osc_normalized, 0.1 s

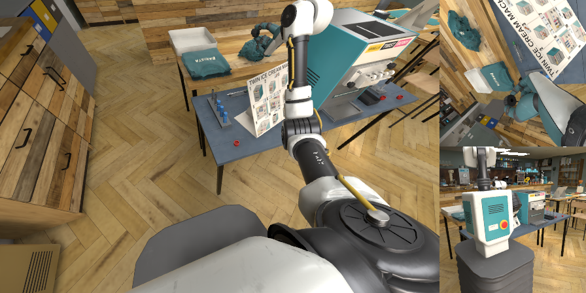R 692 -407 1132, 92 40 0, 10 -24 -97, 14, tips 15 26 124, 15 65 125, 7 45 63, -10 43 56, -22 42 51. Base. Head -20 52. Camera 106 -30 1363, 51 -21 -84, -34 -94 3

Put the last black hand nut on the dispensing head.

[0.000, 0.004, 0.001, 0.000, 0.000, 0.000, 1.00, 0.000, 0.000, 0.000, 0.000, 0.000, 0.000, 0.000, 0.000, 0.000, 0.000, 0.000, 0.000, 0.000, 0.000, 0.000, 0.001, -0.007, -0.004, 0.000, 0.000]
